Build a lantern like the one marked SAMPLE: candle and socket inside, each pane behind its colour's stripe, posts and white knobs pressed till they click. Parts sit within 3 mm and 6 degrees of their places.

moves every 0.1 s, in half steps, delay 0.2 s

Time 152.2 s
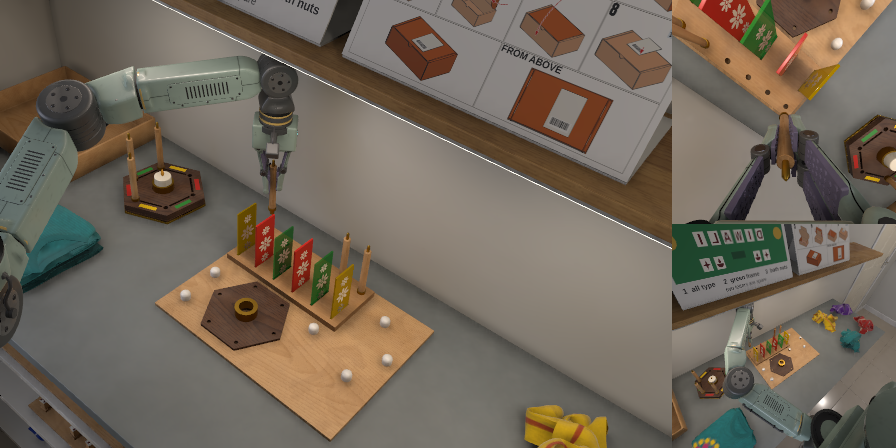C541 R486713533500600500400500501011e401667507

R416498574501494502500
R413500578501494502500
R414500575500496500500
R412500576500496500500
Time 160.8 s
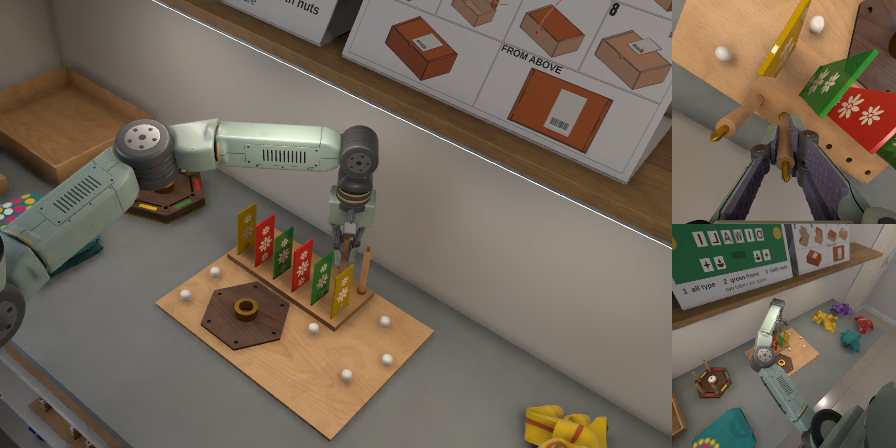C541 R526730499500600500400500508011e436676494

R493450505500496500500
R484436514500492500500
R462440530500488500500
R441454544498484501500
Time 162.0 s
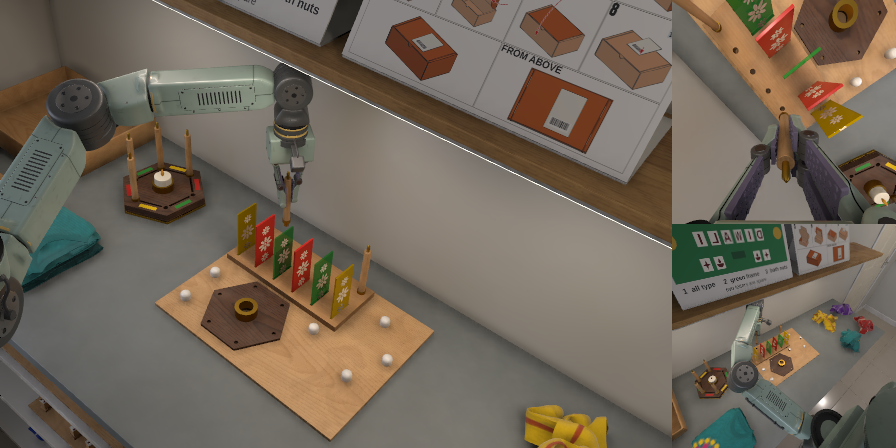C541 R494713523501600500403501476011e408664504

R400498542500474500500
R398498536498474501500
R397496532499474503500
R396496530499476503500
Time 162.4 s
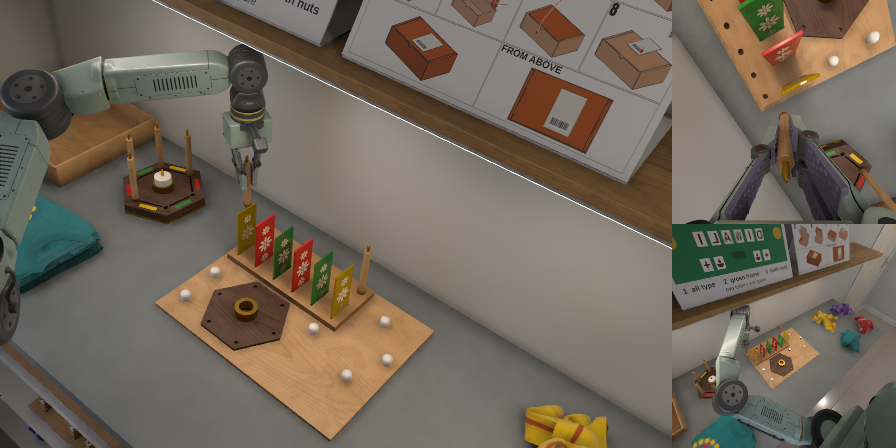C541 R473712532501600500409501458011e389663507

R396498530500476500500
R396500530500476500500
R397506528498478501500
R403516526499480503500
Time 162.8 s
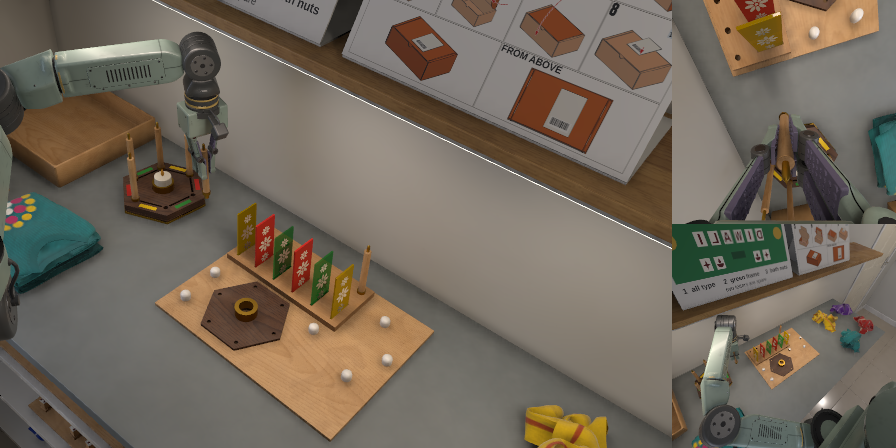C541 R451712539501600501419501442011e370662505

R426536520499484503500
R448550516501488502500e461514491
R474552509500492500500e475514496
R489542504500494500500
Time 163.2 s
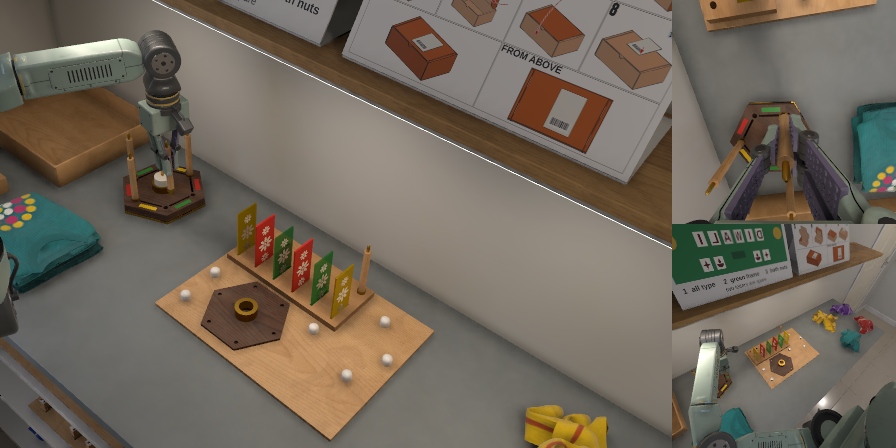C541 R433717544500600500427500432011e354663501

R497524499
hold
hold
hold
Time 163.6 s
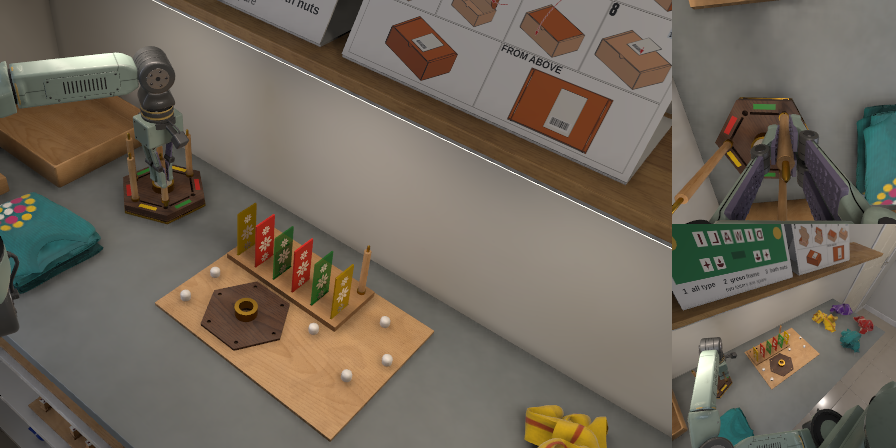C541 R430725544500600500430500429011e351666501

R500504500
R498508501
R498512501
R500512500
R500514500
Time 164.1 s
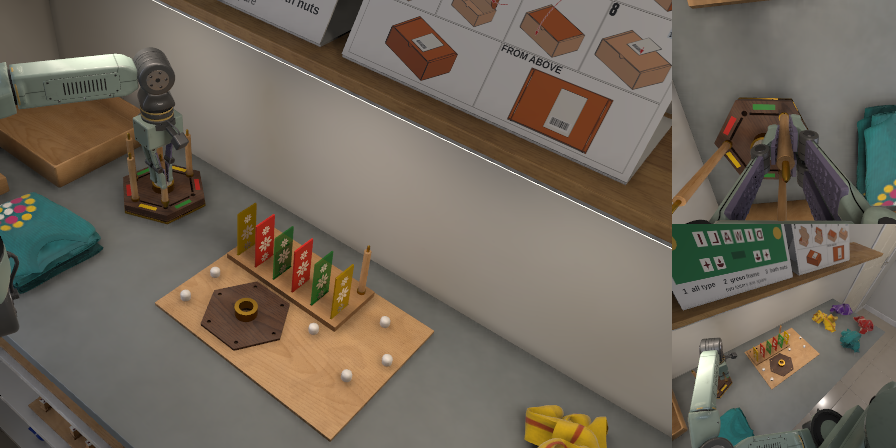C541 R430725544500600500429500429011e351666501

R500516500
R500516500
R500516500
R500516500
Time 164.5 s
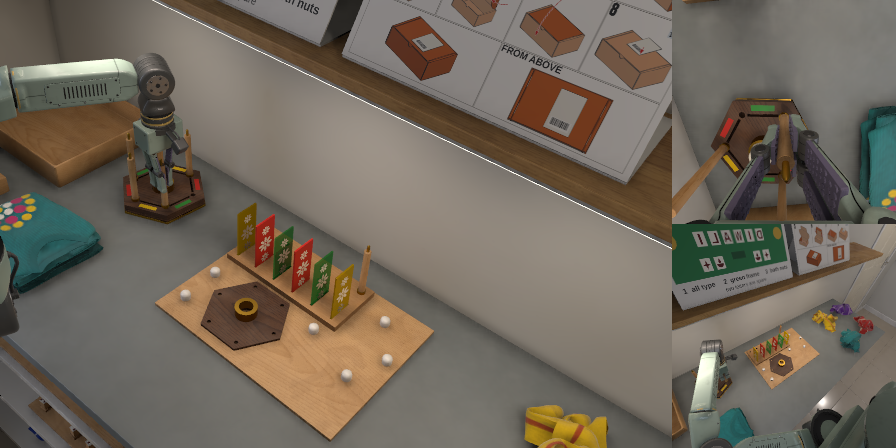C541 R430728544500600500429500429011e351667501

R500520500
hold
R500520500
hold
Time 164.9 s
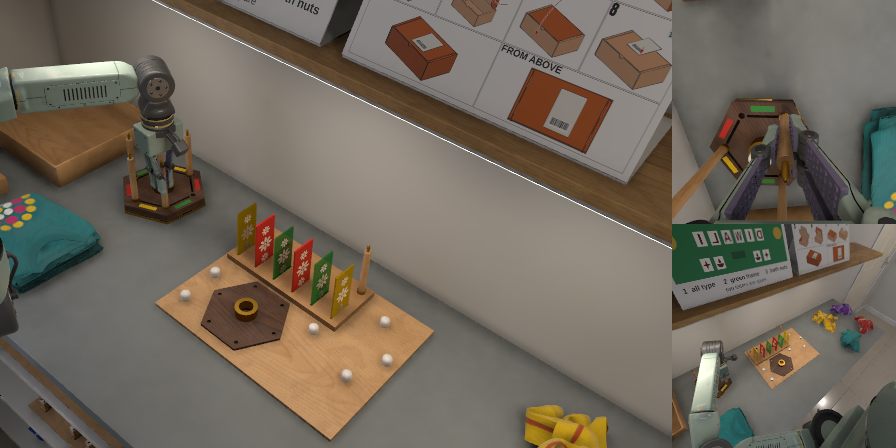C541 R430729544500600500430501429011e351668501

hold
R500510500
R499502498498500501515
R499500498
R499500498500500500500
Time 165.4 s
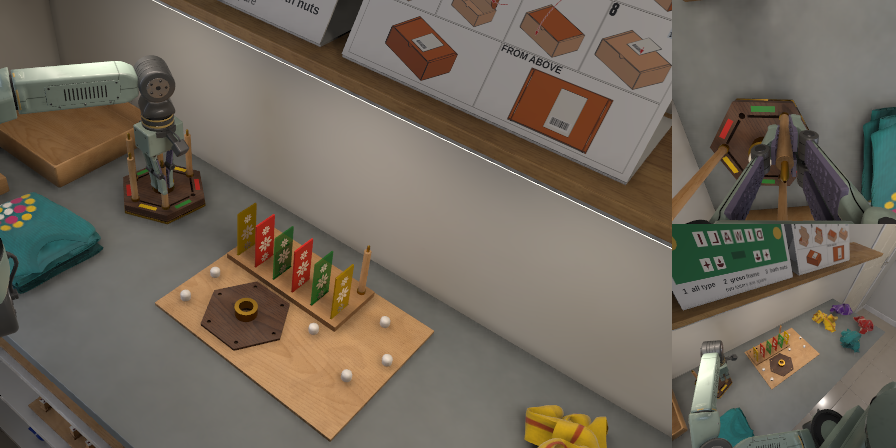C541 R430729545500600500430500429011e351668501

hold
hold
hold
R500496500
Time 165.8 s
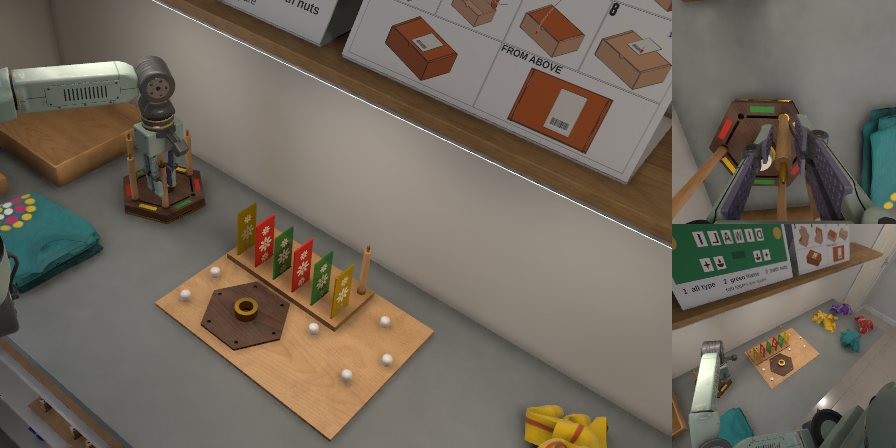C541 R430729544500600500430500429026e351668501

R500482500
R501462502
R501432502
R500410500
R505408496500496500500e514480497
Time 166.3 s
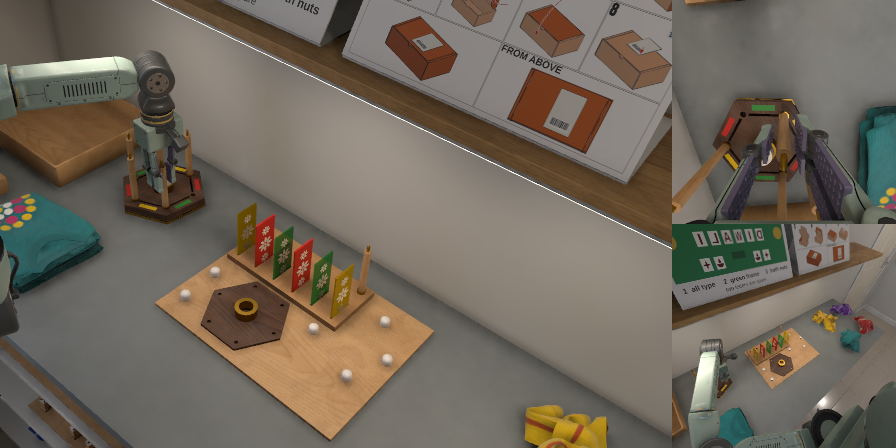C541 R430725544500600500430500429026e351666501

R514418493500494500503e520490503
R536444483500488500503
R560466470500484500500
R582486456500480500500
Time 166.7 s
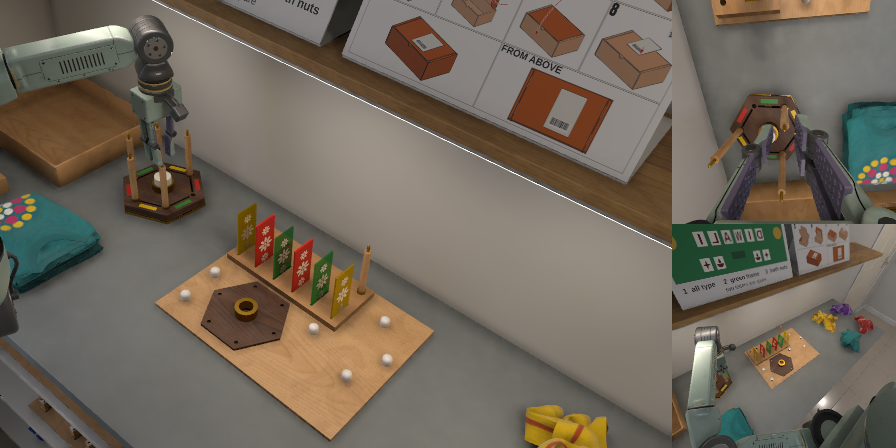C541 R431707544501600500431501427026e353661500

R595500451498476501500e568498518
R603506449500474500500e574514525
R603508449500472500500
R600506447500470500500
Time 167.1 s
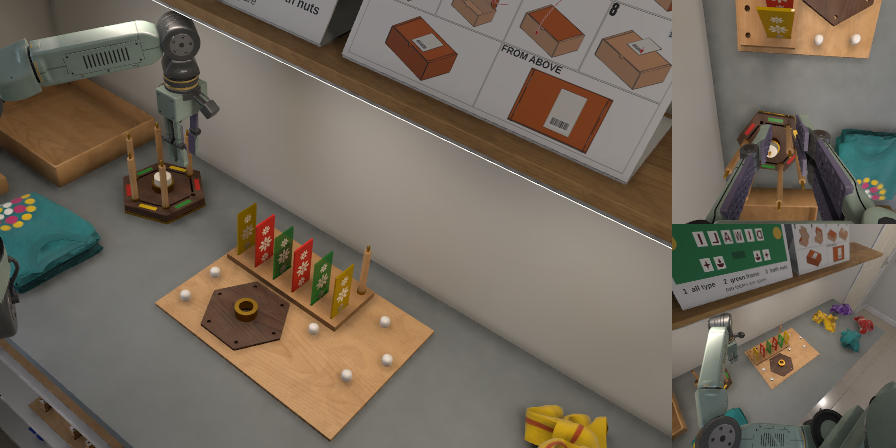C541 R447702536500600500442500418029e365658502

R602506447500468500500
R602506447500468500500e586506503
R602506447501468497500e589518505
R601506449501468497500e588514496
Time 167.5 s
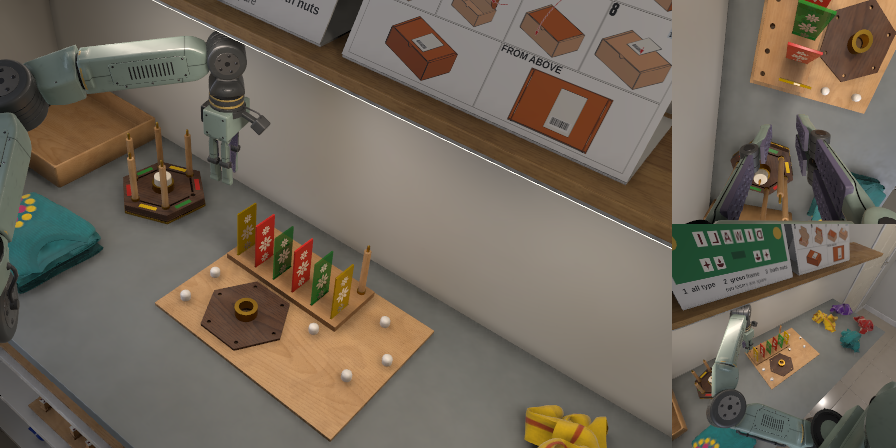C541 R469704525499600500461500408029e382658504

R600506447500468500500
R600506447500470500500
R601506449501470497500
R603506449501470497500
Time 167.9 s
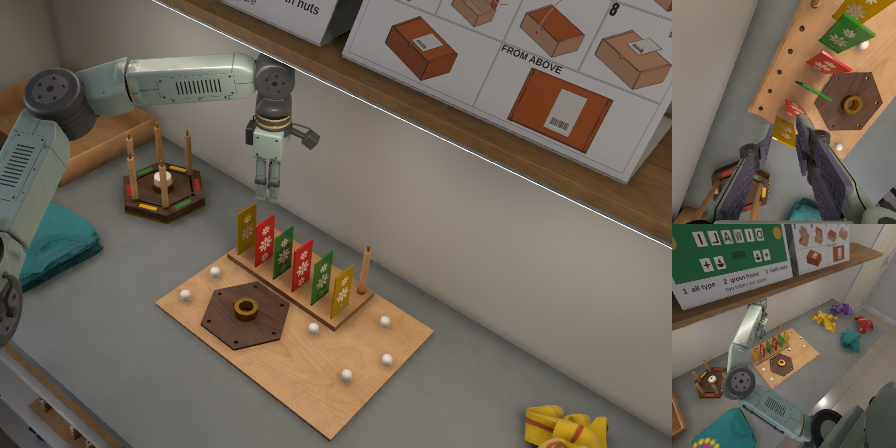C541 R490705514499600500484500401029e403660504

R600506447500470500500
R600506447500472500500
R601506449501476497500
R596506453501478497500
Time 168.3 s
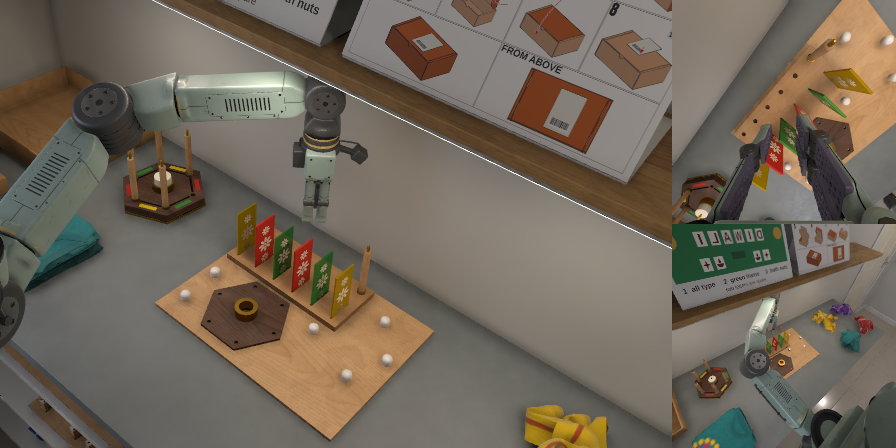C541 R512706503499600500507500400029e424661496

R583506460501482497500
R558510471501488497500
R534516484502492499500
R512512498
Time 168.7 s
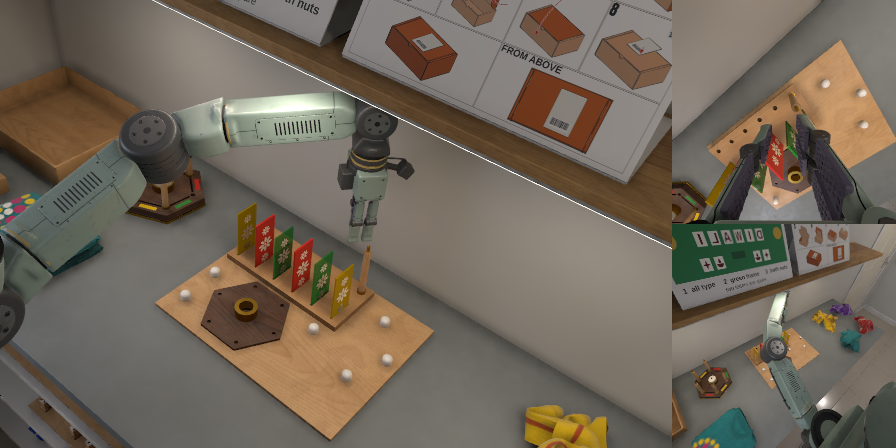C541 R532707493499600499523500403029e444665483

hold
hold
hold
R500520500
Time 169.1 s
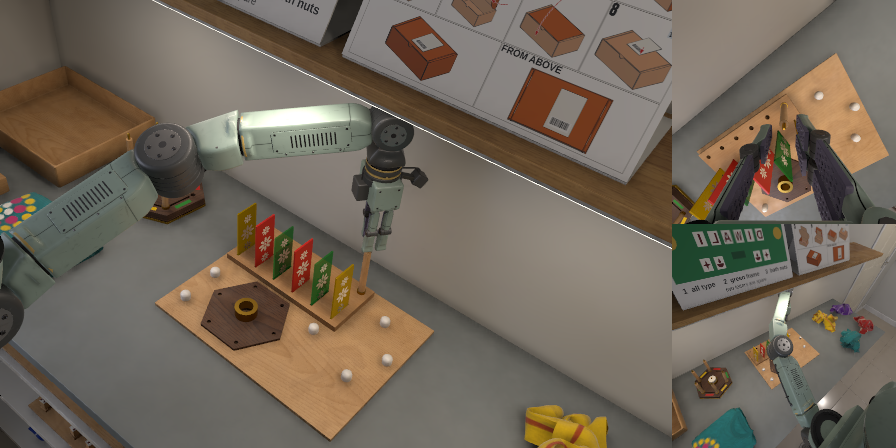C541 R536710491499600500527500404029e449666479

R500544500
R500570500
R500580500
R500574500
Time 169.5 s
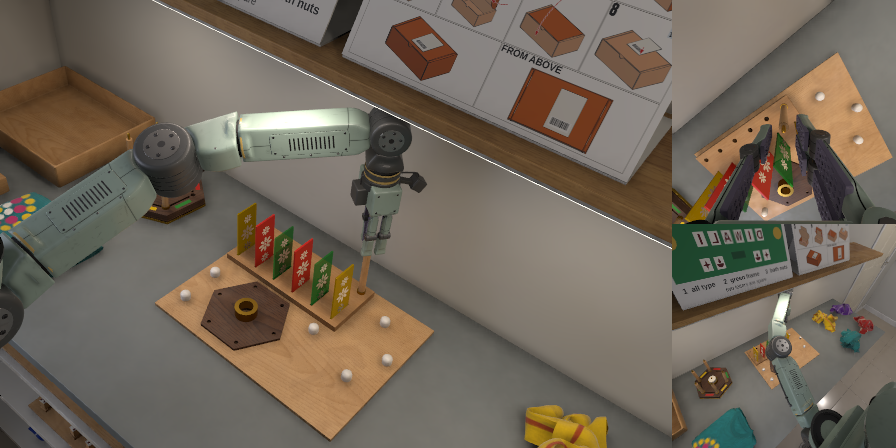C541 R536714491500600500526500404029e448668481

R498558501
R498528501
R500510500
hold
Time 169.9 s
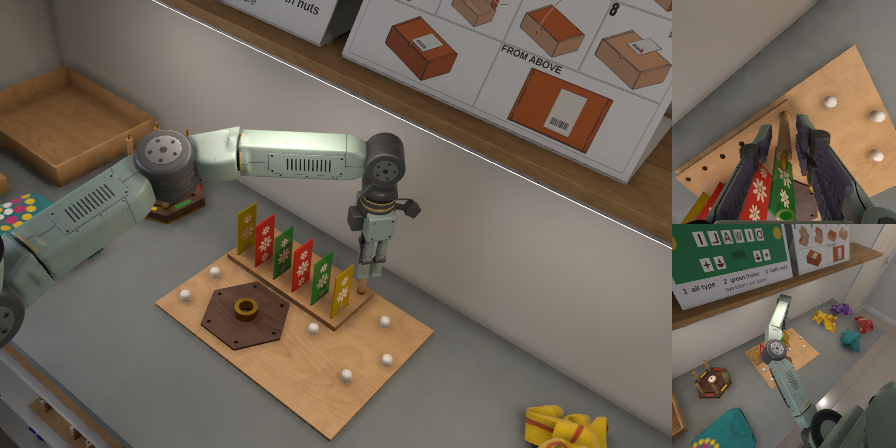C541 R536729491500600500526500404029e446674485

R499500498499500498471
hold
R500498500500500500500
hold
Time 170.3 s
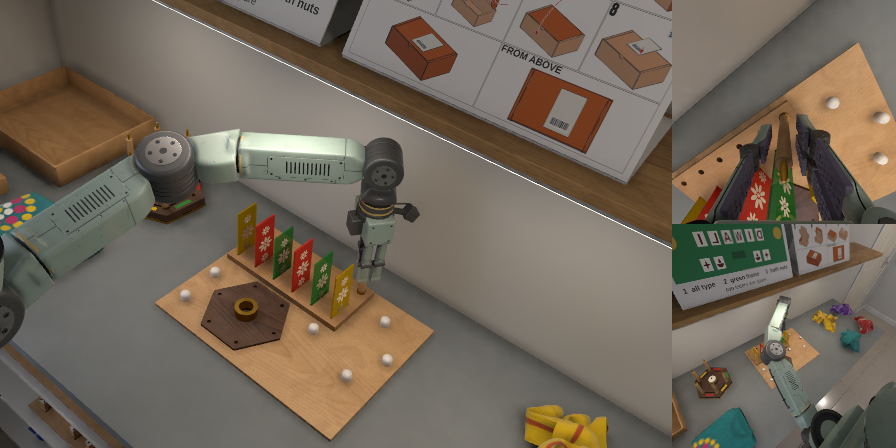C541 R536730490500600500526500404028e446675486

hold
hold
hold
hold
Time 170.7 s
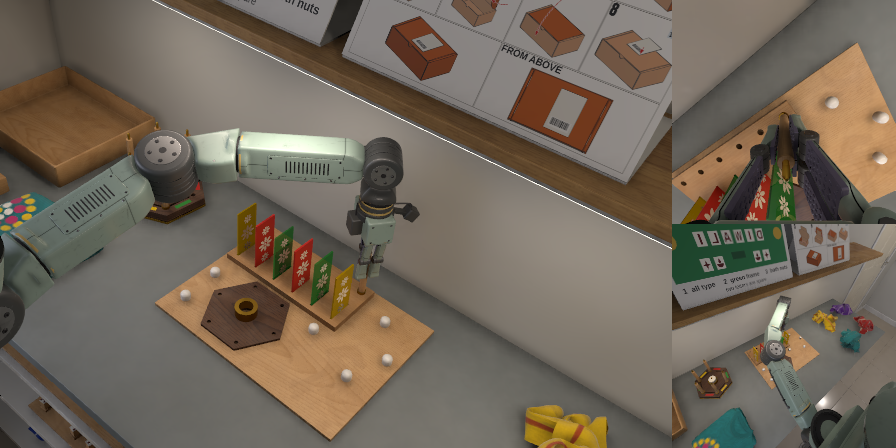C541 R536730490500600500526500404012e446675486

R500498500
R500484500
R498466501
R491444505500498500500
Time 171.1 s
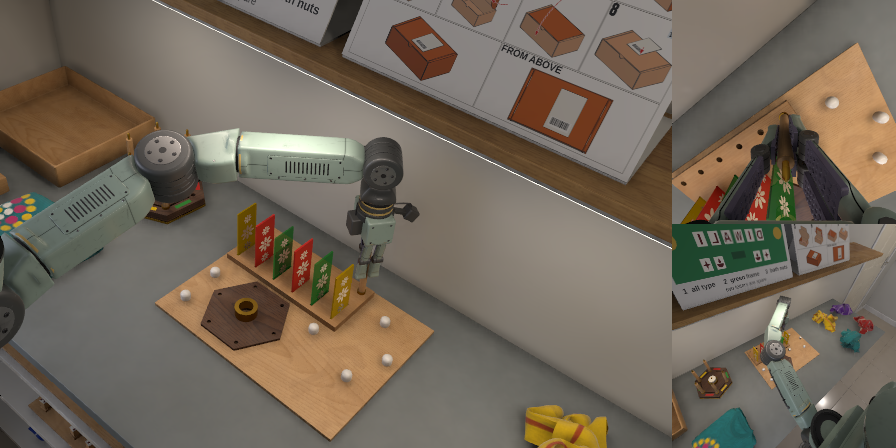C541 R536730490500600500526500404011e446674486

R480432516500496500500
R458434532500494500500
R438452545500494500500
R421470558500492500500
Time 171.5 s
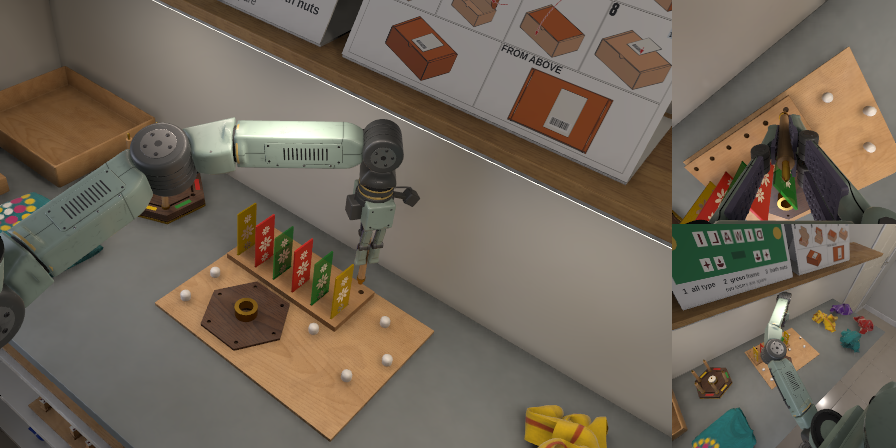C541 R534719492500600500528500404011e445670485

R412486563499492503500
R407498567499490503500
R409502566498490501500
R409502566498490501500
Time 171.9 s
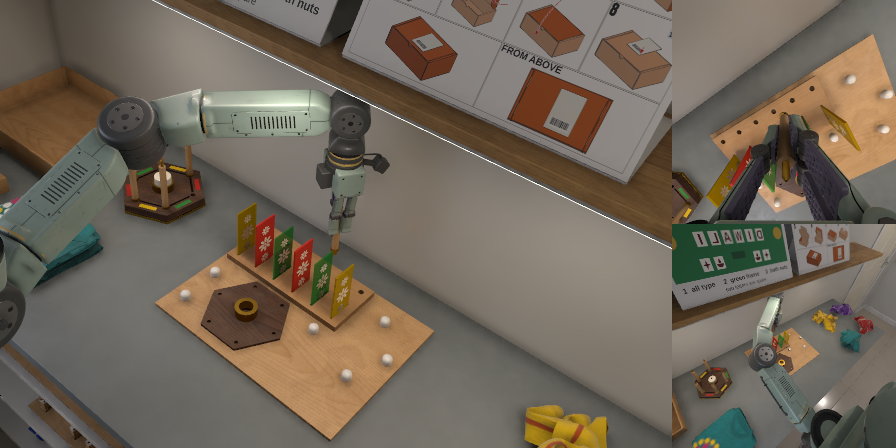C541 R518712503501600501533501406011e429664494

R407500567499490503500
R409502566501490502500
R407502567500490500500
R409502566498490501500
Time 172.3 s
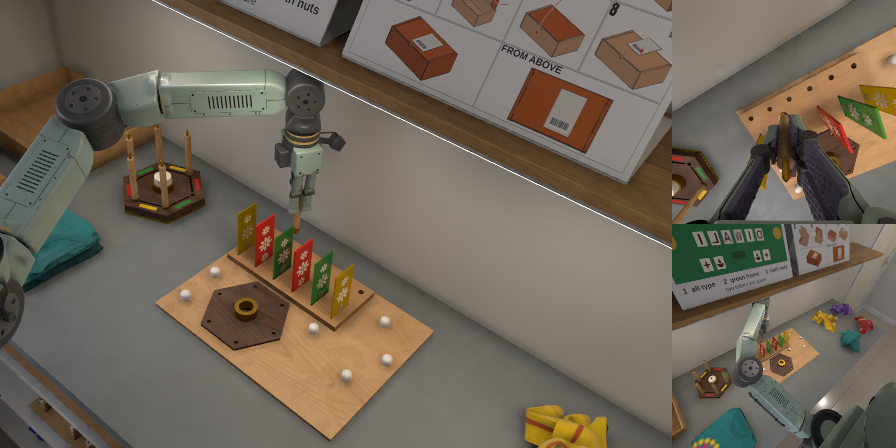C541 R499712517500600500540500408011e410662502

R407502567499490503500
R407502567501490502500
R409500566500490500500
R407500567500490500500
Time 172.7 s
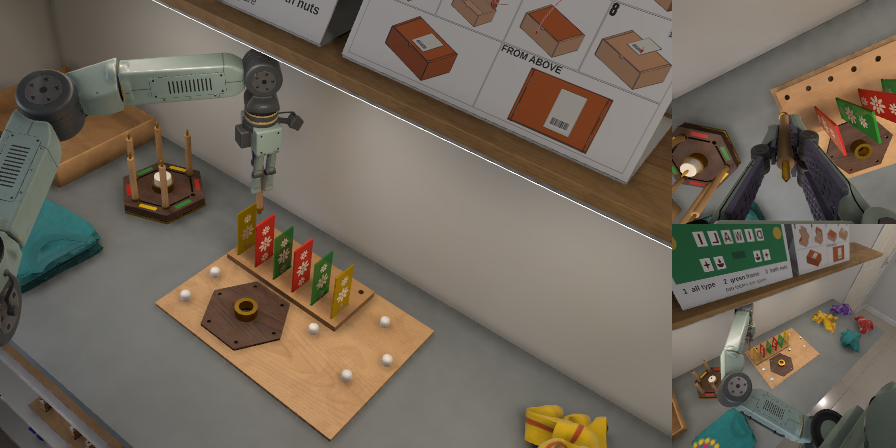C541 R479713531500600500546500411011e393662506

R409502566500490500500
R411506566501492502500
R412512563501492502500
R427528551501492502500
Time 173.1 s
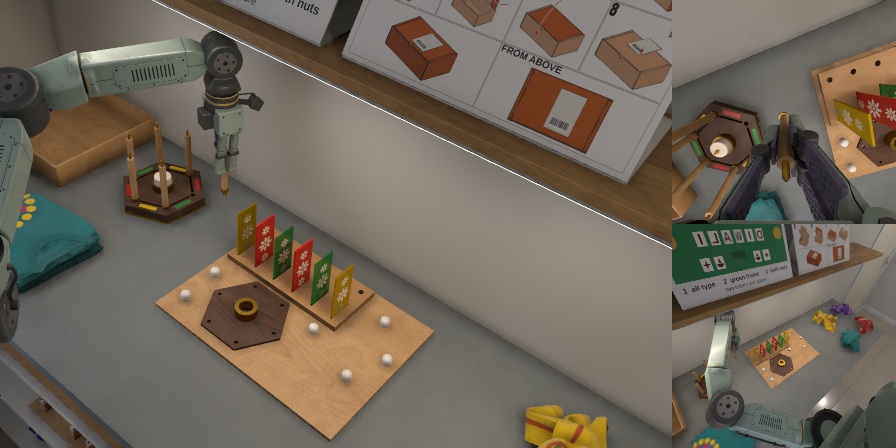C541 R460713545501600500553500415011e379663506

R448544538500494500500
R473548520
R488542508500498500500
R498526501
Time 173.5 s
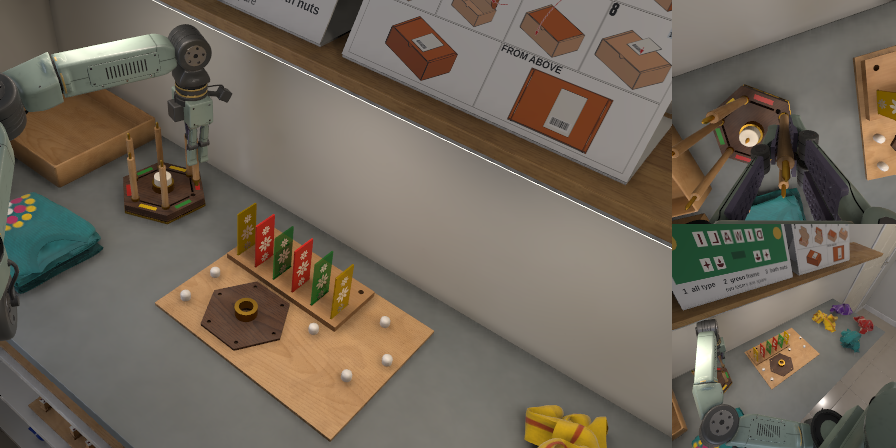C541 R445718556500600500557500418011e369666506

hold
hold
hold
R500504500
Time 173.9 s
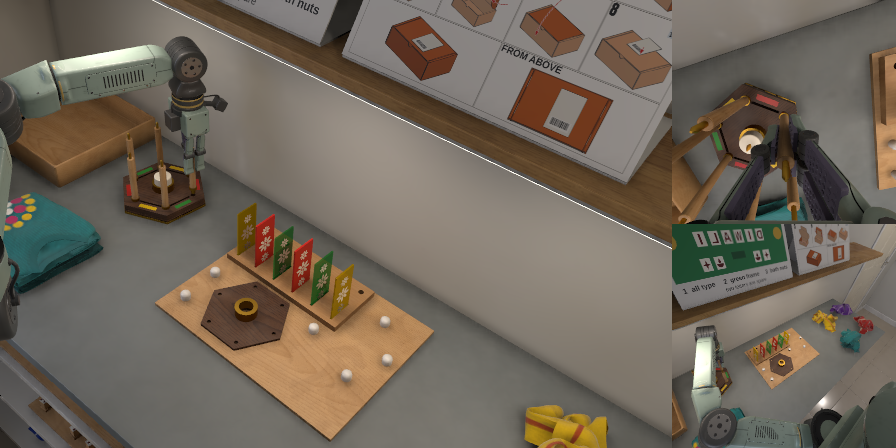C541 R443724557500600500558500418011e368669507

R500508500
R500510500
R498512501
R498514501
R500516500
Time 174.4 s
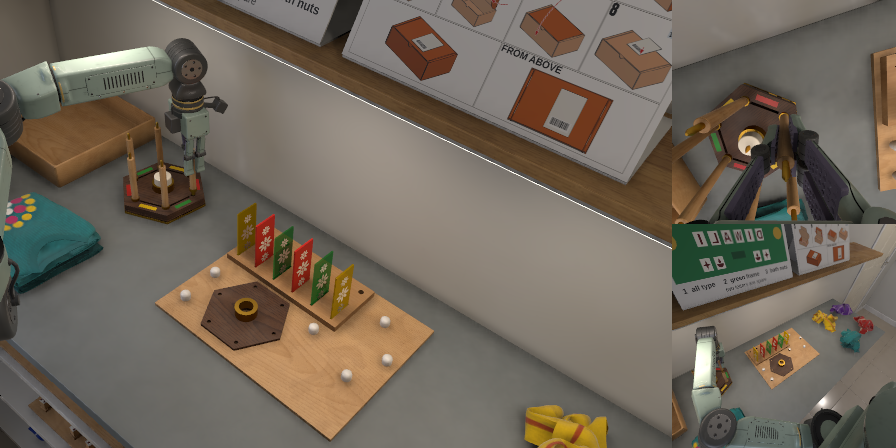C541 R443726557500600500558500418011e368669507

R500516500
R500516500
R500516500
R500520500
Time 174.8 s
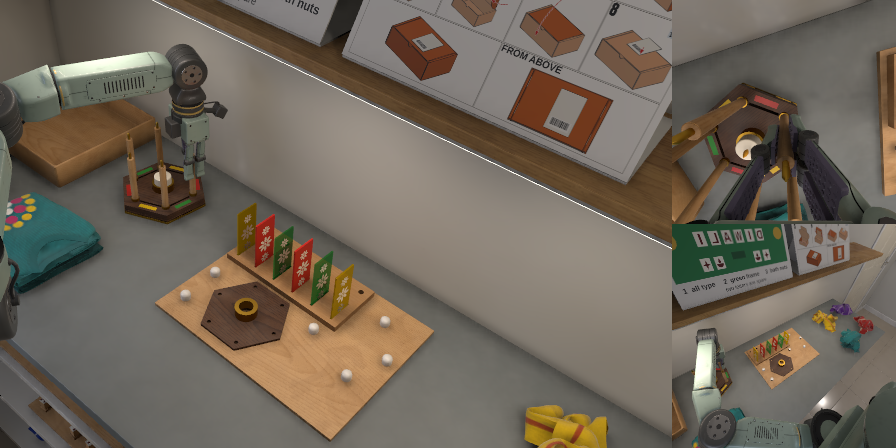C541 R443728557500600500558500418011e367671508

hold
R502518499
hold
hold
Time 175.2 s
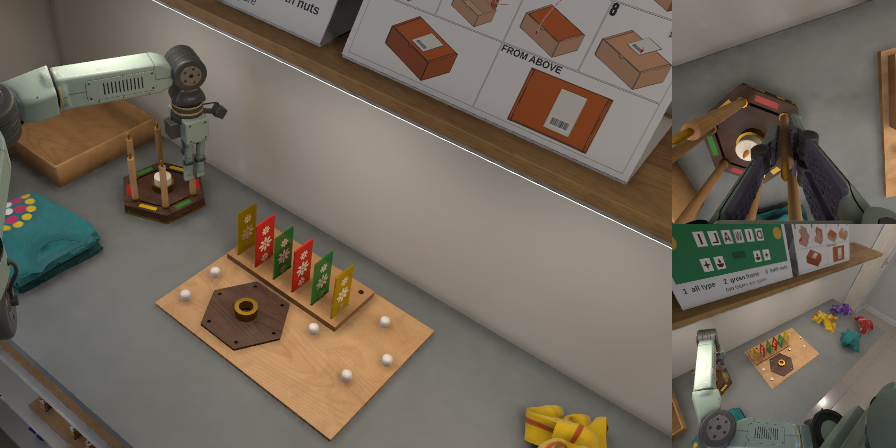C541 R443729557500600500558500418011e367671508

R502510499
R502502499500500500515
R502500499
hold
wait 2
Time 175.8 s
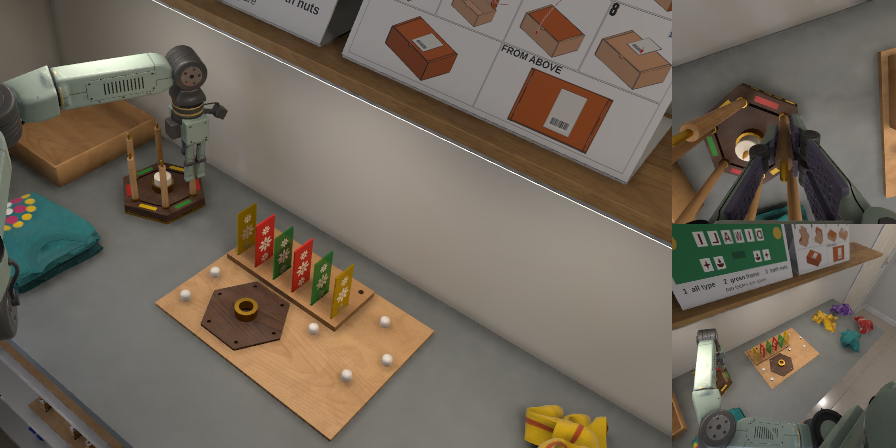C541 R443729557500600500558500418016e367671507

hold
R500496500
R500484500
R500464500
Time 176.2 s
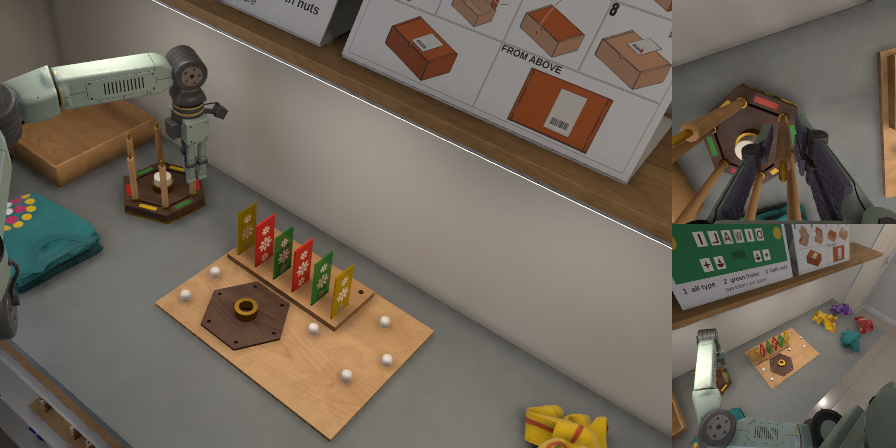C541 R443729557500600500558500418026e367671507

R500438500
R500416500
R503410497500498500500
R507422491498498501494
